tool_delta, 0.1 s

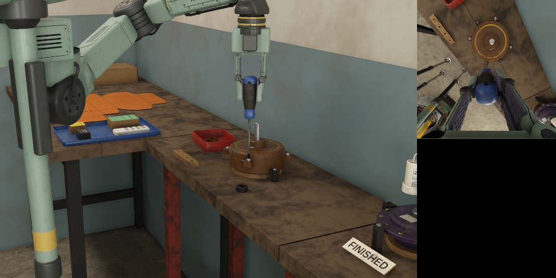R 97 263 1275, 0 100 -1, 99 0 -15, 31. Base. Camera 1282, 0 28 96, 100 0 0

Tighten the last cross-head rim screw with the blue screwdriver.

R500501501501500558491
